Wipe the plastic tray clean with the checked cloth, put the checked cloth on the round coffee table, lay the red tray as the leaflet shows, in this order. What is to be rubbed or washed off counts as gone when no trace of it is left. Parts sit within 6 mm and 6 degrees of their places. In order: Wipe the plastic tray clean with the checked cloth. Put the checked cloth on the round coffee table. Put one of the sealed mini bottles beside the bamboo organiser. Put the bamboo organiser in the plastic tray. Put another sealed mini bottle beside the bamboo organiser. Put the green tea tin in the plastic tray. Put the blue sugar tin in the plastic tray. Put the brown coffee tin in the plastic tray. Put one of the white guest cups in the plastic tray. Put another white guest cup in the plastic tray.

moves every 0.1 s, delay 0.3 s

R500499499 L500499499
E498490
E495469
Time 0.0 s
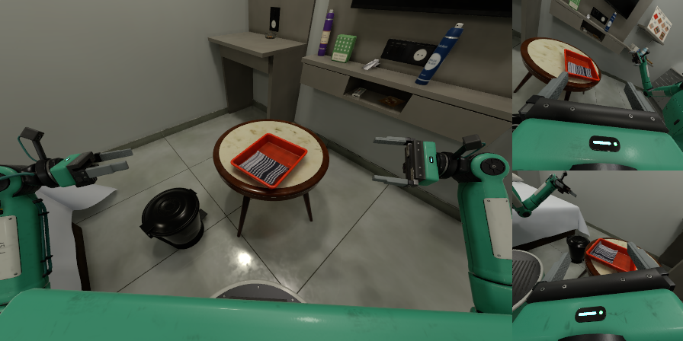C547 R584582341406512532525460588110e632627246 L413578337587512548549466420110e373635242 E503547

E491447
E490440
E492455
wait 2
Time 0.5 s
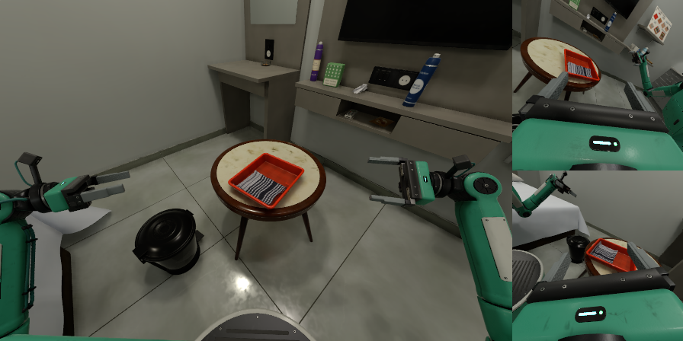C539 R581585341405512529523460589110e632630248 L411581333586512550551466421110e373638238 E501538

hold
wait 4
R500499501
R499498504502501499500
R498497508504503498500
R497496513505505497500
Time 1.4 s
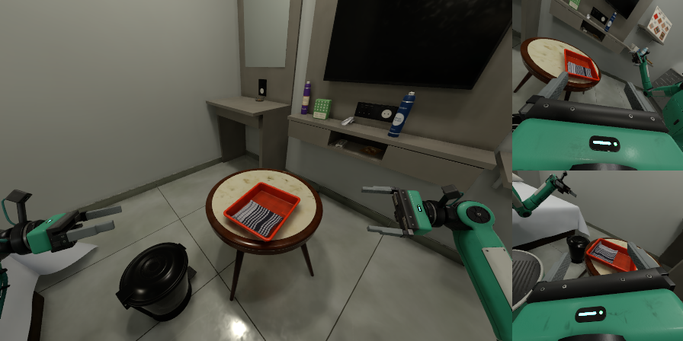C532 R578587342405512527521460589110e632633250 L409584330585512552552466422110e373640234 E500532

R497495519507507495500
R497492524509509494500e503493512
R497489528511510493500e503492514
R497485531514511491500e502491517
R497481535517513490500e502490519
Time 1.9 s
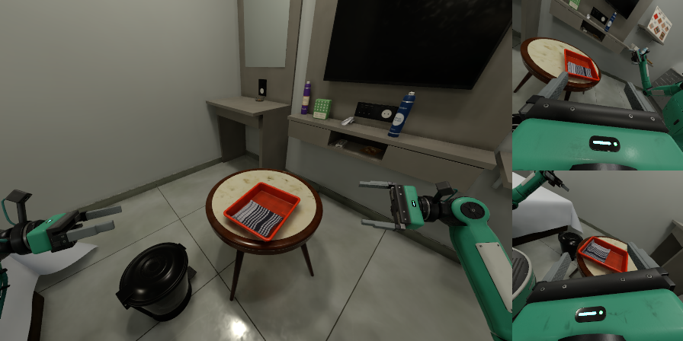C532 R577586348407514535524452584110e631632253 L409584330585512552552466422110e373640234 E500532

R499475537520514489500e503489520
R500469537523515488500e503487522
R500461536526515487500e503484523
R500452534529516486500e503482524
R500444529532516484500e503480524
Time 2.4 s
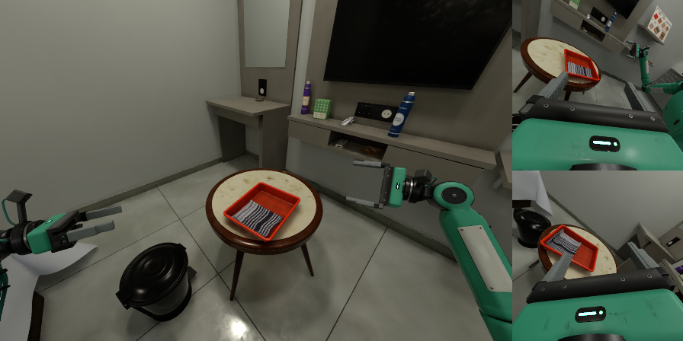C532 R576577366420516558530427561110e633627263 L409584330585512552552466422110e373640234 E500532

R498436522536516483500e503478524
R495428514539516482500e503476523
R491422503542515480500e503474523
R486417491544514479500e503472522
R479417478546513478500e503470521
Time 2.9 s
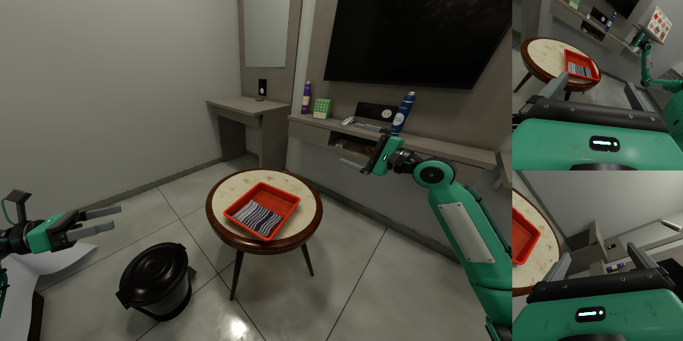C532 R575550384443494582515401503110e635616276 L409583330585512552552466422110e373640234 E500532

R470420465549512477500e503468519
R463427453550510475500
R456438443551509473500
R450453436552507473500
R446470432552506471500e504463510
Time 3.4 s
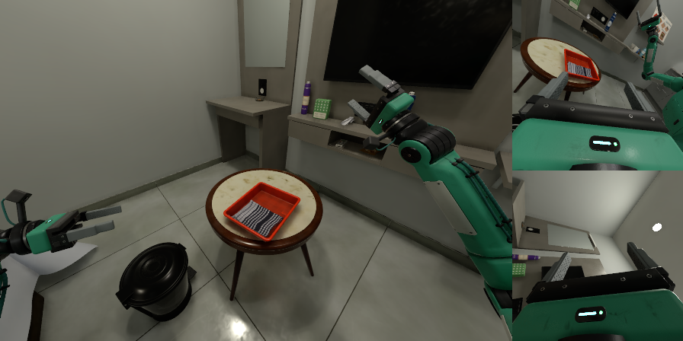C532 R565507377452448570470434431110e637600288 L409584330585512552552466422110e373640234 E500532

R445487431551505470500e505464507
R446506435550504468500e504463505
R451522442549503467500e503463503
R458536452547502466500e503464501
R466548464544502465500
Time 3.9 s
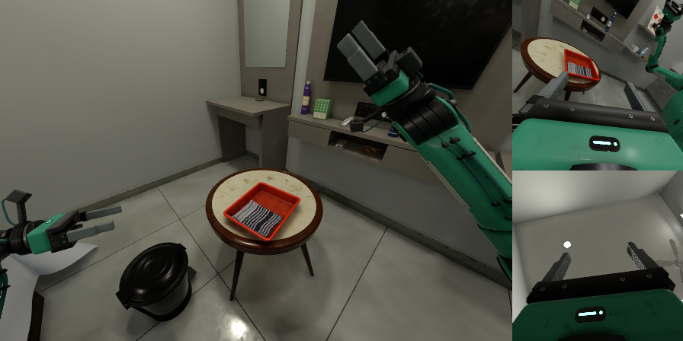C532 R538486343425436518450537421110e639581294 L409584330585512552552466422110e373640234 E500532

R477555476541502465500
R488556488538502464500
R499556499535502464500
R510552508532503465500
R519546515529504466500e503473491
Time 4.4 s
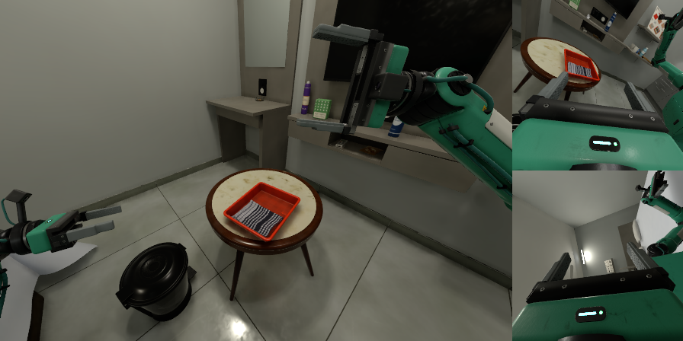C532 R517507321401493489495599488110e641562293 L409584330585512552552466422110e373640234 E500532

R526538519526504468500e502473490
R531531521523505469500e502478491
R535524522520506471500e502481491
R536516521517506474500e502483491
R536510519515506476500e501485492
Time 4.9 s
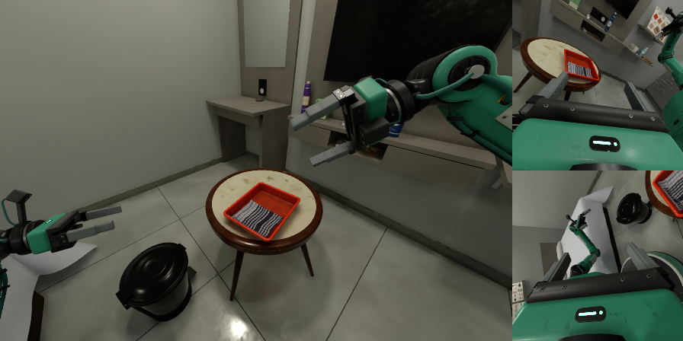C532 R523534326418556510555573540110e643548289 L409584330585512552552466422110e373640234 E500532

R534505517512506479500e501487493
R531502514510506482500e501488493
R527500511509505485500
R522498508507504488500
R517497505505504491500
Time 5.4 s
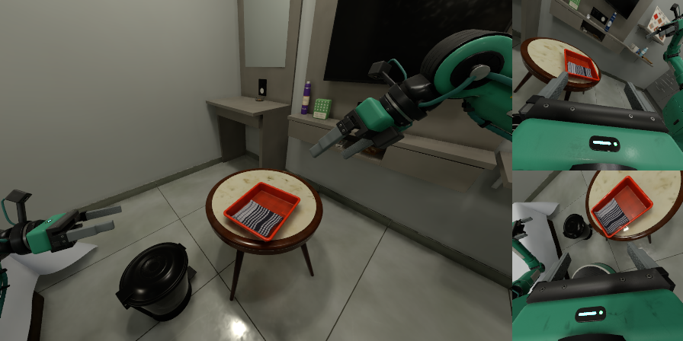C532 R542542338454580539584525548110e644539284 L409584330585512552552466422110e373640234 E500532

R512498503503503494500
R506499501502502496500
R502499500
R500499499500500500500
hold
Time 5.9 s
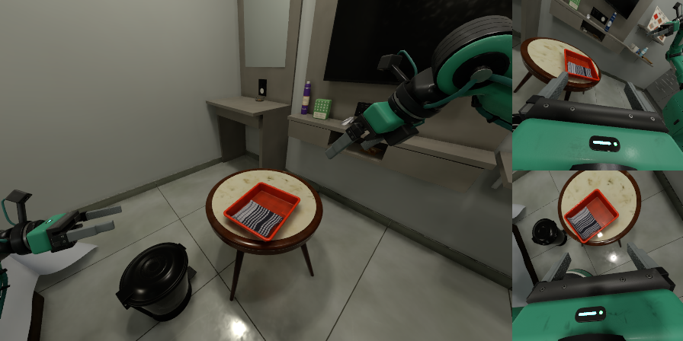C532 R553542342474582551590501543110e645536281 L409584330585512552552466422110e373640234 E500532

hold
hold
hold
R500498498
hold
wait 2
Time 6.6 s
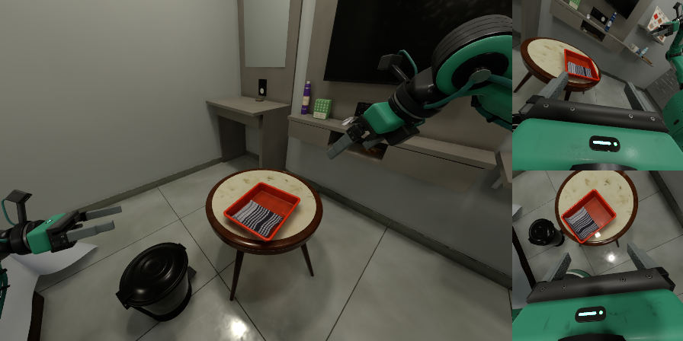C532 R554542343476582552591500542110e645536281 L409584330585512552552466422110e373640234 E500532

R500497499e500495498 L500497499
R500491499e500489498 L500491499e500492501
R501482499e500484500 L500482499e500484501
R501476499e499479501 L500476499e498478502
R500475499e499478501 L500475500e497477502
R500477499e499479502 L500477500e499479501
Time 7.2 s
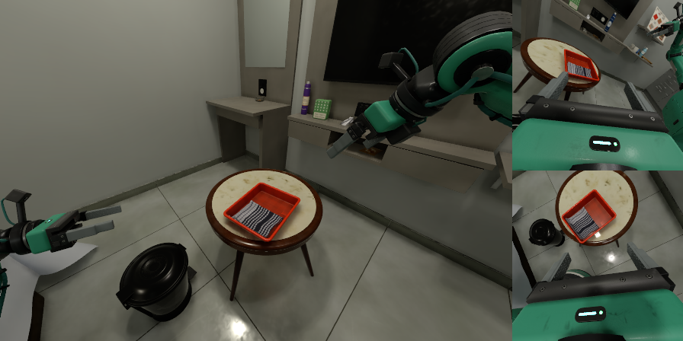C532 R554541342476582552591500542110e645535281 L409583330585512552552466422110e373640234 E500532

R500478499e499479501 L501477499e500479501
R500479499e500480501 L501478499e500479500
R500479499e500480501 L500478499e500479500
R501481499e501480500 L500482499e502480499
R501488499e501484499 L500488499e504485497
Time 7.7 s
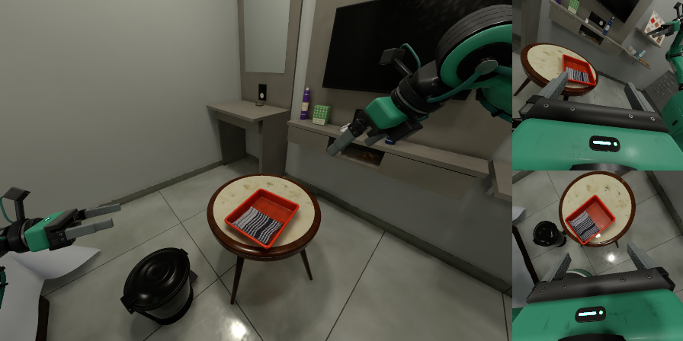C532 R554540342476582552591500542110e644535281 L409582330585512552552466422110e372639235 E500532

hold
R500499499
hold
hold
hold
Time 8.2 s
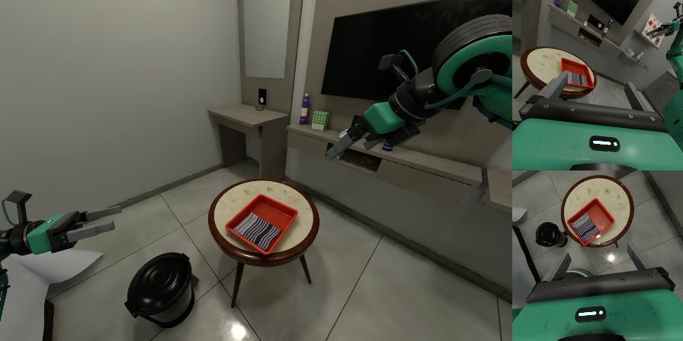C532 R554542342476582552591500542110e645536281 L409584330585512552552466422110e373640234 E500532

R500504499500500500495 L505496501499499503497
R500511499500500500480 L511493503497497506492
R501522499 L518490505495495510500
R501532499500500500485 L522487507493494514494
R501536499 L525486508492493515500
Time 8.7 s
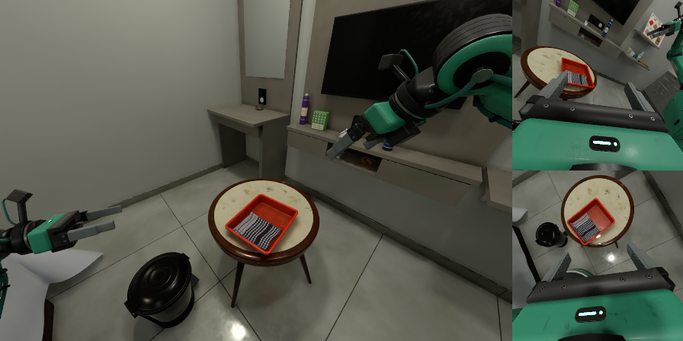C532 R554543342476582552591500542109e645536281 L409583330584514552553466423107e372639234 E500532

R501534498500500500495 L525486508492493515494
R500525498 L524485507493493515500
R500515499 L524485506493493515494
R500507499 L520488505494494512500
L515490504495495510500e488456527
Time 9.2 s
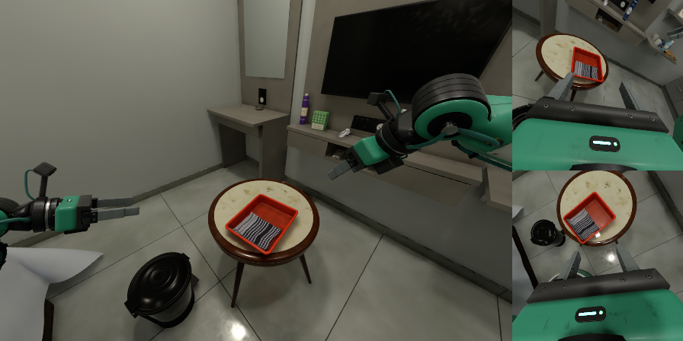C532 R554559342476582552591500542070e648543279 L421578335572540557569471434090e355620241 E500532

L513491503495496509494e501478537
Re501497498 L515490504495496509500e513493550
L517489505495495510500e521495559
L518488505494495512495
L520486505493494513500
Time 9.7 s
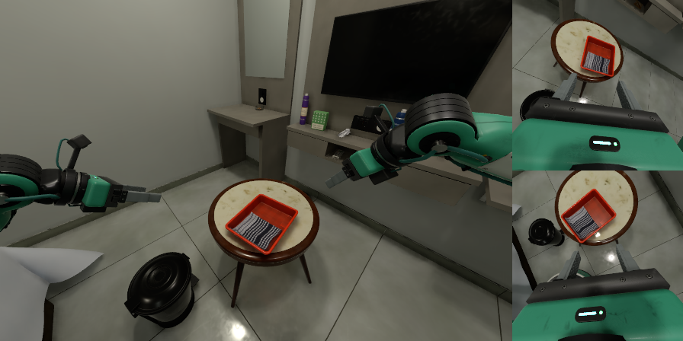C532 R554564342476582552591500542070e649545279 L431572338553561558581482445078e345593257 E500532

L521485505494494514497e528469558
L518487504495495512500e520465541
L512490502496496508500e512470524
hold
hold
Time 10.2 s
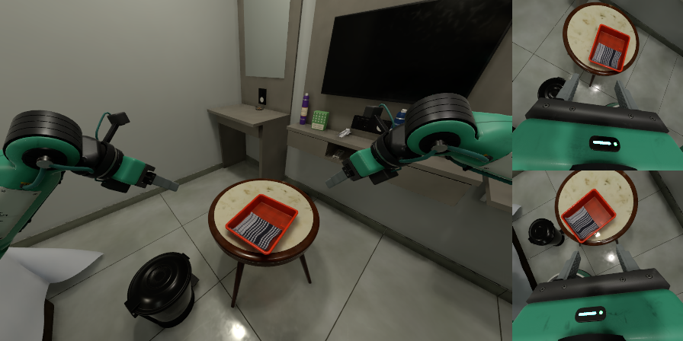C532 R554564342476582552591500542070e649544278 L441566341532578554589495455070e357584289 E500532

L499499499
R500499499
hold
L500498499
hold
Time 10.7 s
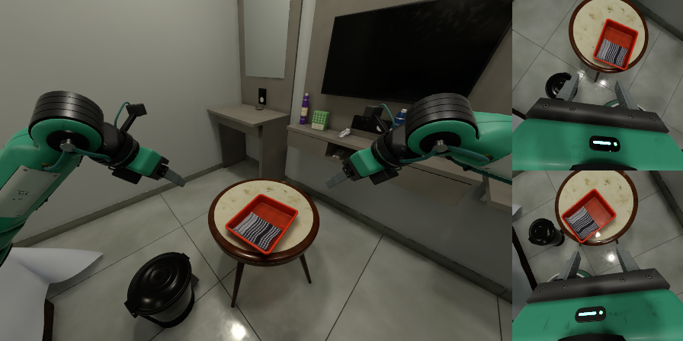C532 R554564342476582552591500542070e649544278 L444564342524582552591500458070e361576295 E500532

hold
hold
B500498501
B501493505
B503487511
B504480516
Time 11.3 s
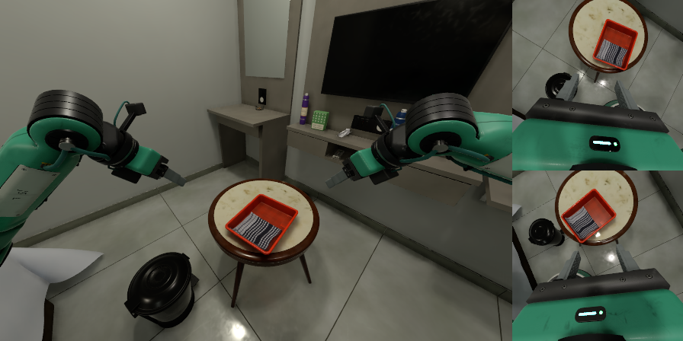C532 R554564342476582552591500542070e649544278 L444563342524582552591500458070e361576295 E500532

B505474521
B507468526
B508462530
B509456534
B511451539
